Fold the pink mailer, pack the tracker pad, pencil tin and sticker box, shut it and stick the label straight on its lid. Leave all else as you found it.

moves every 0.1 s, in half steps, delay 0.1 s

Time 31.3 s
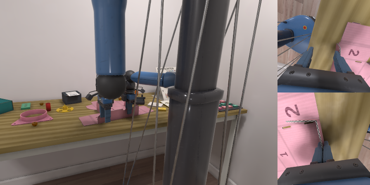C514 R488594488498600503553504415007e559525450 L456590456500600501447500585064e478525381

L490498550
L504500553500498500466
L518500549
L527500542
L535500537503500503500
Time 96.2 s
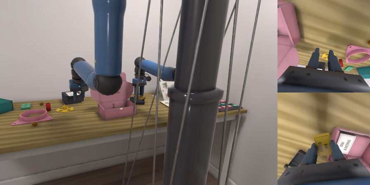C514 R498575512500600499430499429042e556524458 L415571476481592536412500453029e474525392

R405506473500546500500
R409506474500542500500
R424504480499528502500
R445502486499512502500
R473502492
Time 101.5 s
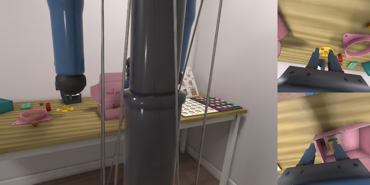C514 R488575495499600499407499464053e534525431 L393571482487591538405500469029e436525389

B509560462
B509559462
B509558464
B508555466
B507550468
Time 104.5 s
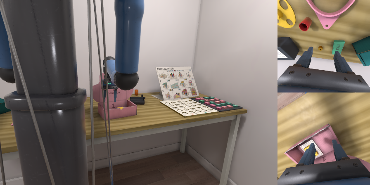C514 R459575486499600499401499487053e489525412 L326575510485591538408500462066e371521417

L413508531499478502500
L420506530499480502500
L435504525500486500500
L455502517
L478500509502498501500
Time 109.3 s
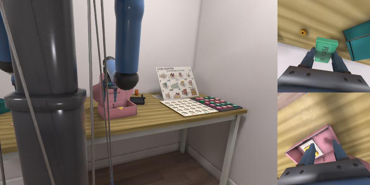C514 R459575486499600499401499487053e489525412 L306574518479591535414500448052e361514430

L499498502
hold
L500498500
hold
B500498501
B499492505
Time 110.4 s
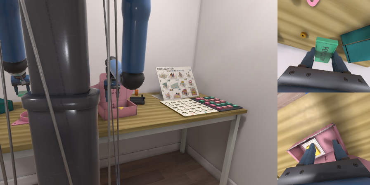C514 R465575487499600499402499482053e502525416 L310574511477591534417500444052e373514426

B496449531
B496446533
B496444535
B496443536
B496442536
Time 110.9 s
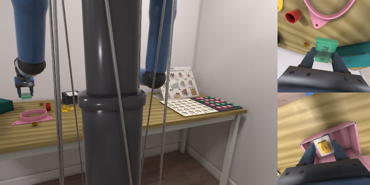C514 R481575492499600499405499469053e527525427 L325574496473591530425500434052e398514419

B496443535
B496446533
B496451531
B497456528
B497461524
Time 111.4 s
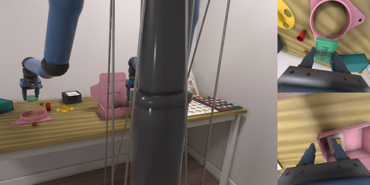C514 R497575500499600499410499457053e549525440 L341573483469591527434500425052e422514416

B497469519
B498477515
B499485509
B499493504
hold
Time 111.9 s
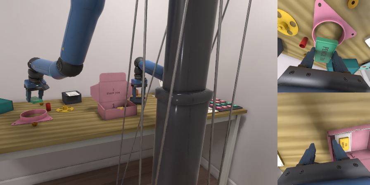C514 R503575504499600499412499452053e558525446 L349573478467591525439500421052e432514416

hold
hold
hold
hold
R514498520507500505500 L525496497500502500500
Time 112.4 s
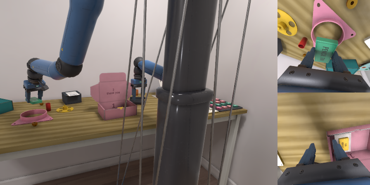C514 R502575503499600499412499452053e557525446 L348574478468591525439500421052e431514416

R523496541516500508500 L550498491500506500500
R534492562525502514500 L574500485500508500500
R542490576532502516500 L593500481500510500500
R548488582534500517500 L604500479500510500500
R547488580532500516500 L606498480500512500500
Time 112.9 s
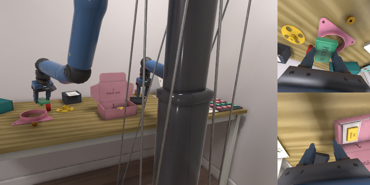C514 R511573518488597519412499453053e562525440 L367574474469591527433500425052e448522406

R538490568527500512500 L606500480500512500500
R528494549519500507500 L606502480500512500500
R515496527 L605502482500512500500
L606500485501512498500
L606500491501512498500
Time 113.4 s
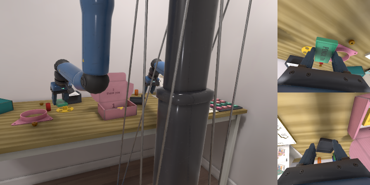C514 R519571532481592535412500452053e563525438 L396573469472591530426499433052e467525390

L606502502500512500500
L606504519500512500500
L602504534500512500500
L595506549501512498500
L588508561501512498500
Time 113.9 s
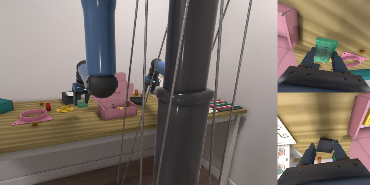C514 R519571532481591536412500452053e563525438 L425574473475591533419499442052e470525380

L588506567501512498500
L587506569501512498500
L584506566500510500500
L579504562500510500500
L566504553
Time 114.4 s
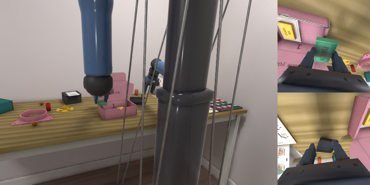C514 R519571532481592536412500452053e563525438 L449576490479591535413499451052e467525391

L547502539
L525500520501502498500
hold
L500500500
hold
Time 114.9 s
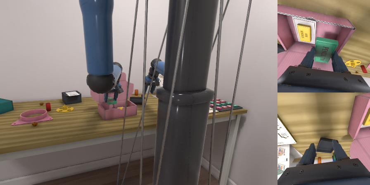C514 R519571532481592536412500452053e563525438 L457577497480591536412500453052e467525396

hold
hold
hold
L498500499
hold
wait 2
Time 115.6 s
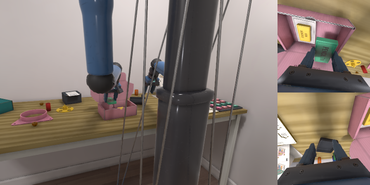C514 R519571532481592536412500452053e563525438 L457577497481591536412500453052e467525396

L499514497
L497530497
L497546497
L499558497
L499564497
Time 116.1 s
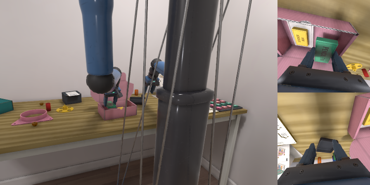C514 R519571532481592536412500452053e563525438 L457587496481591536412500453052e467525396

L501562498
L501544498
L501524498
L500510500
L500504500500502500510
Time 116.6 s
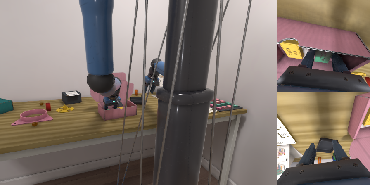C514 R519571532481592536412500452053e563525438 L457598496481591536412500453052e467525397

L500502500
hold
hold
hold
hold
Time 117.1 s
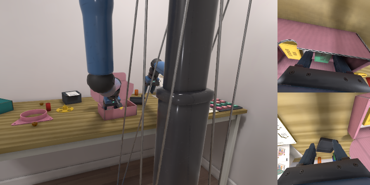C514 R519571532481592536412500452053e563525438 L457598496481591536411500454062e467525397

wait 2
R490494503499482497473 L500478500
R479486505497462492500 L500454500
R471480508495442485500 L500434500
R465476508494424481500 L496420499498502499464
R462472509493416480500 L482416491496514500500
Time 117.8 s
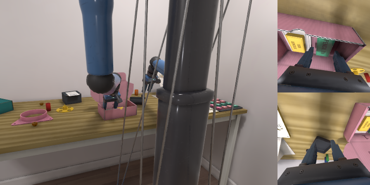C514 R514568533478594526434505425029e558525448 L457586496481591536411500454062e467525395

R460470509491414479500 L464426482493528502500
R460470509491412478500 L443454470488548504500
R462470509493414478500 L425482461483566504500
R466470511493416480500 L418498456481574506500
R469472510493422480500 L416502456481574506500
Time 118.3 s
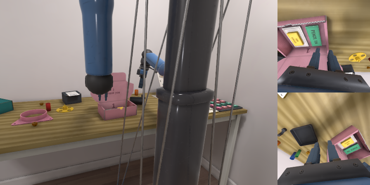C514 R504560536486599502511504401026e547520468 L442573489493595532400495495026e466525394

R475478510497444486500 L416502457479574505500
R480484507498468493500 L418492469481574506500
R490490503499486497500 L436470499481574506500
L458448533481574506500
R501500503500500500500 L478438554481572506500
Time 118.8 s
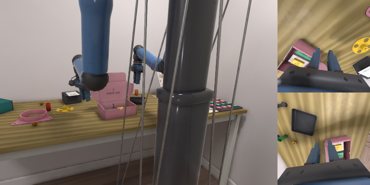C514 R498556537496600496547498412026e541517474 L422569483506599514421496562026e456523409

L493440559481566506500
L500450551488544504500
L500462539495520502500
L499480519
hold
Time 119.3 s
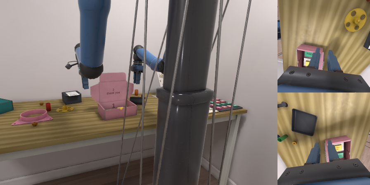C514 R498556538496600496546498411026e541517474 L420556497505600500454502589026e450516426

hold
hold
R484500492 L517500511
R465500485500498500500 L536500522
R455500479 L544500525
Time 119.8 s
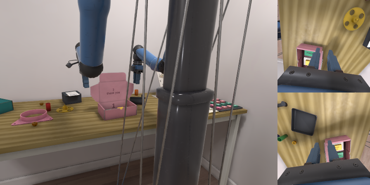C514 R496556537496600496547498412026e540517474 L423556498505600500453502588026e451516427

R455500477500500500474 L545500523500500500474
R465500478 L538500519
R476498484 L525498514
R488498493 L512498507
hold
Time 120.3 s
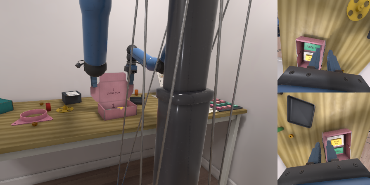C514 R486556532496600496547498412006e536516473 L432556503505600500453502588012e454515429

R500500500
R501500498500502500500 L501500498500496500500
R501500496500516500500 L503500497500484500500
R503500493500534500500 L505500493500468500500
R503500486500558500500 L510500491500442500500
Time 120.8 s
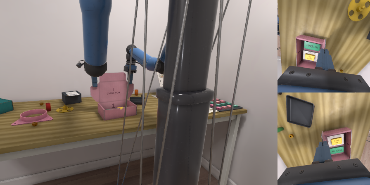C514 R487556531496600496539498408002e537517472 L433556503505600501446502584001e454516428

R503500482500580500500 L513500488500418500500
R500500477500594500500 L520500486501406503500
R497500473502600501500 L524500488504400501500
R497502469507600505500 L526502486509400504500
R496504464513598511500 L532504484516402504500
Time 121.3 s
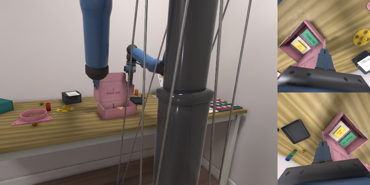C514 R487556526495600503460500408002e541520465 L437556499500600505402499517001e458520421

R500508460518588520500 L534508479526412505500
R503514458524574526500 L533514474536426507500
R510520457532550529500 L531520469543450512500
R516526457536526529500 L526526465546474515500
R519532460541512528500 L523532462548490520500
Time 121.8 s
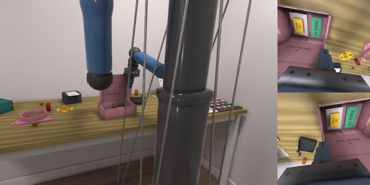C514 R488559515483593533412500453002e560525443 L445559493482593532412500452001e466525393

R520538463545504528500 L520538463548496525500
R519542467548500527500 L517542466548498527500
R517544472548500525500 L513544471548500527500
R515542478543500523500 L511542476542500524500
R511542483535500520500 L507540481536500522500
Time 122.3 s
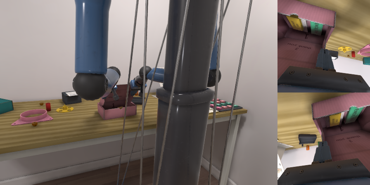C514 R493570506464562569411498455002e586521430 L450570483463562569413503451001e463521363

R507538488532500518500 L505538487532500518500
R505532491527500514500 L505532491527500514500
R504520495516500508500 L504520495518500509500
R501508496507500505500
hold
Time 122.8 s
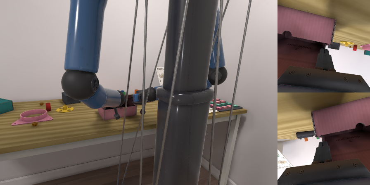C514 R494577503457539581411497454002e588521433 L452577481456539581412503452001e460521363

hold
R500500500500500500515
hold
hold
hold
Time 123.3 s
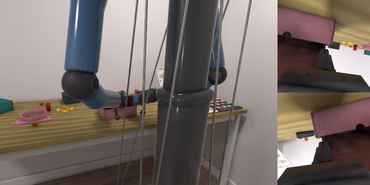C514 R494577503457539582411497455016e588521433 L452577481456539581413503452001e460521363

hold
R502494494
R505490487
R513486482
R524482477
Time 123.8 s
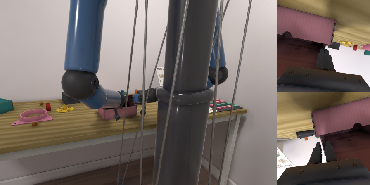C514 R495575500457539581411497454017e591520433 L452577481457539581413503452001e460521363

R534484489492498493500
R539488510482496485500
R541488522477496481500
R540486524478494479500
R527478519484488475500
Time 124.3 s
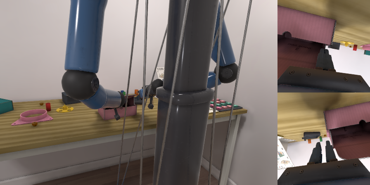C514 R506572502461556573412501452017e596516422 L452577481456539581413503452001e460521363

R509470510488480470500
R502468507489474466500
R502468507491472467500
R497464503491466462540
R487458500491452450540
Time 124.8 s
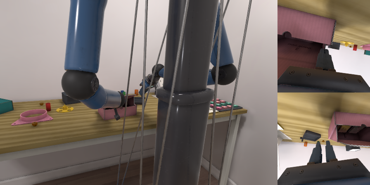C514 R507563505466575557430520431017e588518418 L452577481456539581413503452001e460521363

R474454495492440441540
R453468482493428444540
R433484468496418449540
R423494460497414452500
R419498459496418454500 L500500500500500500515
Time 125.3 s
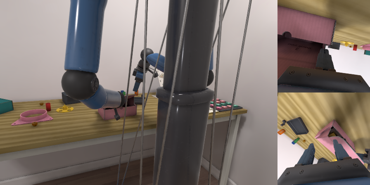C514 R493555498477592533506535406069e570525436 L452577481456539581413503452001e460521363

R417506458497436463500
R421514460498456476500 L501498498
R436516465498478489500 L503494493
R456514475499494497500 L506488483
R477510487 L508482473
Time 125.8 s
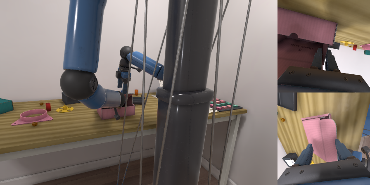C514 R475558489487596524545528415069e553525445 L452576479457539581412503452016e459520361

L502484467498500499500
R501508498498500499500 L483492472485502494500
R503514499496500499500 L463498480474502490500
R503516499496500499500 L457498484472504489500
R503516499496500499500 L458498486472504489500
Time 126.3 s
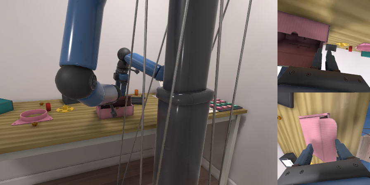C514 R474561488488597522545525415069e552525445 L446574472461554574412500453016e464517352

R503518499496500499500 L463498495471508491483
R503520497494500498500 L474498507472518494500
R503522497494500498500 L479498516474524496500
R501522496493500495500 L479498516473526498500
R502522494493500495500 L479498516473526498500
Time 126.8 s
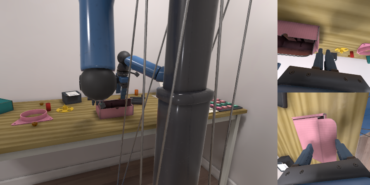C514 R475567487491598517546519413069e552525446 L439573473475574563405494468000e475520360

R502522494493500497500 L478500518471528498500
R503534493489500494500 L473500532465544497500
R504548491486500492500 L468500550459562495500
R505552493486500492500 L472502569466578494500
R503550497486500492500 L481508585479592492500
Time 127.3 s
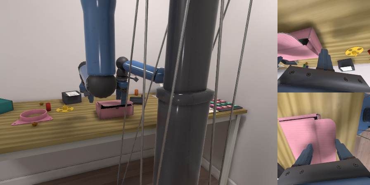C514 R476577484497600506547507412069e550525447 L431574485503591542402495519000e467525390

R501536498491500495500 L488510588489592489500
R500514500496500499500 L493508581492582488500
L500510575493574491500
L522516572494564493500
R501502498504500501500 L548522572496550494500
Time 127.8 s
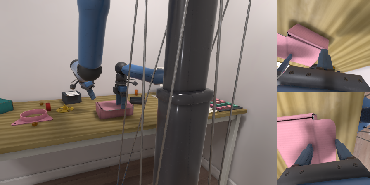C514 R476582484499600501547502412069e548524448 L432577507536591518442507581000e447515426

R501510498514500508500 L571526561497528497500
R500518500527500514507 L585530547
R498518506539500521500 L581548524
R494512515544500525513 L566560508
R487504523533500519500 L545560487498500499500
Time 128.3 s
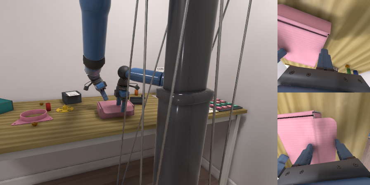C514 R476585485485595528544532416081e559525442 L450583520539591514453507588000e450508440

R480504531521500512500 L528556476
R480502531
R489500517503498503505
R500500496499498502500
R510504478496500499500
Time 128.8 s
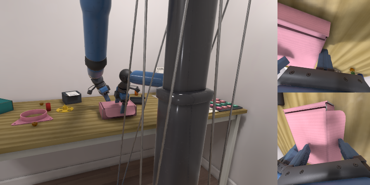C514 R474585489481592535543540419088e560525442 L453589518539591512454508588000e452510439

R519506467491500496500
R520506465491500496500
R512504479495500496500 L502512494
hold
R501500498
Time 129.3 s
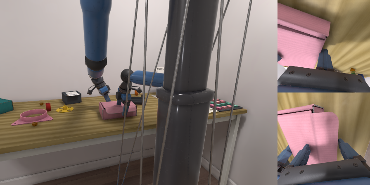C514 R477586482484594530544534417088e563525441 L453589518540591512454509588000e452510438

hold
R500502500498502499500 L501510496
R496502499498512499500 L499506502
R493500497500522500500 L496504509500500500500
R494500500500516500500 L507508511500510500500
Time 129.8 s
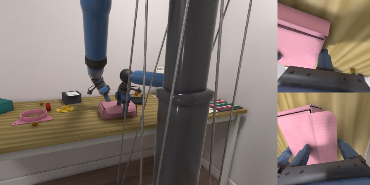C514 R476586481487594532537534413088e561525442 L453590519540591511454509588000e451509440

L516508508500520500500
L515504499502516501500
L507500492
hold
hold
